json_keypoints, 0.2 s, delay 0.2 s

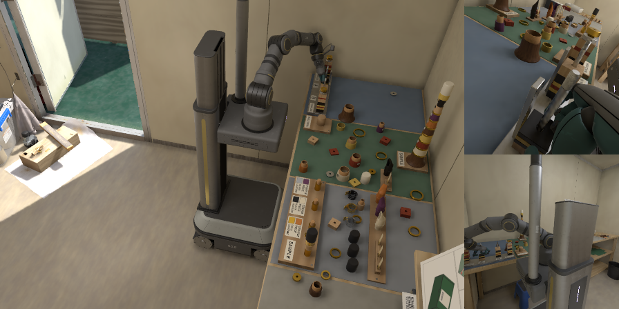R 329 405 46, 39 8 -92, 5 -100 -7, 29, tips 12 11 91, 13 68 92, 6 37 58. Base. Camera 312 -1491 1318, -17 69 -70, 97 25 1
{"arm": {"points": [283.0, 395.4, 155.9, 328.1, 429.5, 47.3, 330.7, 380.7, 44.0], "thumb": [12.0, 10.8, 90.7], "index": [12.8, 67.9, 91.9], "middle": [5.6, 36.8, 58.4]}, "base": [0.0, 0.0, 0.000]}

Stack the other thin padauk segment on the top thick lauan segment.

{"arm": {"points": [283.0, 393.6, 214.5, 328.3, 427.4, 105.9, 330.6, 378.8, 102.7], "thumb": [12.7, 11.1, 90.7], "index": [12.6, 68.2, 91.9], "middle": [5.6, 36.8, 62.4]}, "base": [0.0, 0.1, 0.000]}
